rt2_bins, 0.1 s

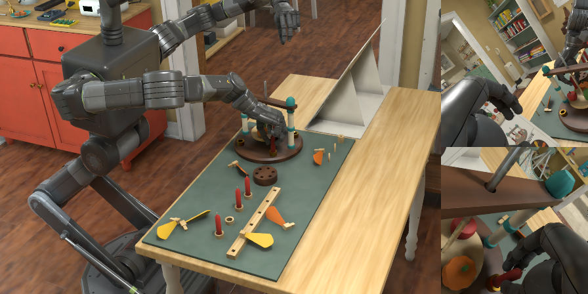R 499 102 83, 7 0 -100, 90 43 7, 10, tips 15 32 124, 24 56 125, 7 57 126, -10 43 56, -21 42 51. L 398 468 261, 25 -45 -86, -55 66 -51, 36, tips 15 -21 124, 24 -72 125, 6 -72 125, -10 -40 66, -21 -39 59. Base. Camera 1084 -1247 955, -42 74 -52, 89 45 -8

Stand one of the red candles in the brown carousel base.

0 128 128 128 128 128 128 210 128 126 128 128 131 128 128 131 128 128 128 129 128 128 128 128 128 128 128 128 128 160 128 128 128 128 128 128 128 128 128 128 128 128 128 128 128 128 128 128
